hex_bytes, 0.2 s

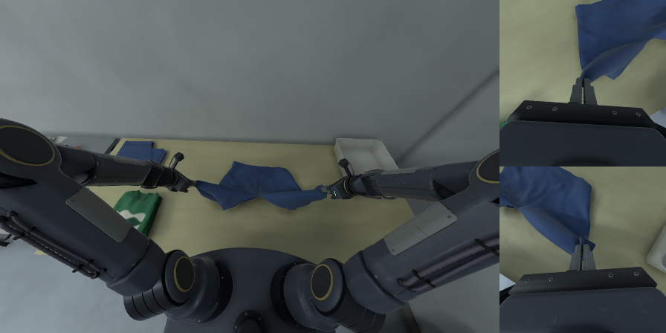R 325 625 364, -27 87 42, 85 2 52, 3. L -251 625 392, 31 87 38, 80 -2 -60, 3. Base. Head 3 52. Camera 826, 0 79 61, 100 0 0

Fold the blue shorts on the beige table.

69674D8858347AE786FFF6988B78877C27A1872F8C800800800800800
